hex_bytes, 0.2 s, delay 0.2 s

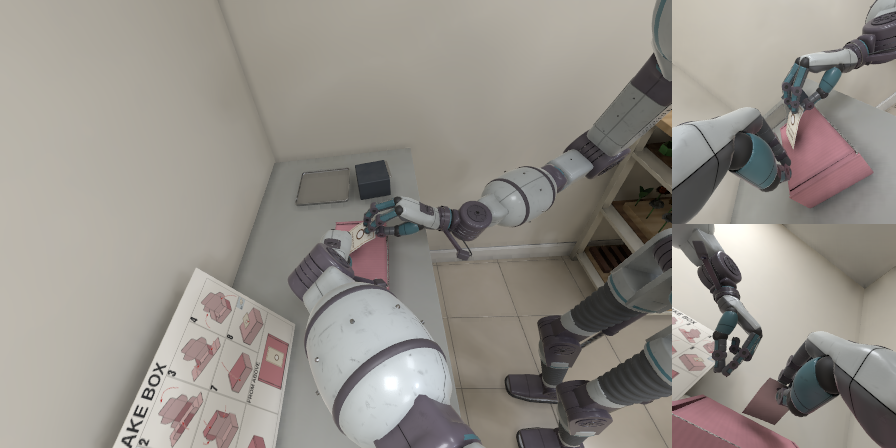R -8 596 576, -92 39 6, -39 -92 4, 0, tips 21 49 152, 30 64 154, 6 68 154. L -94 605 464, -14 97 21, -8 21 -98, 0, tips 21 -50 152, 26 -66 155, 8 -54 85. Base. Camera 1549, -12 69 71, 99 17 0

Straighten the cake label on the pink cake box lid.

80C71182F81F80D7FDFFF8008008008008008008008008007E77B6817804803815FF8800800800800800800800800800800800800
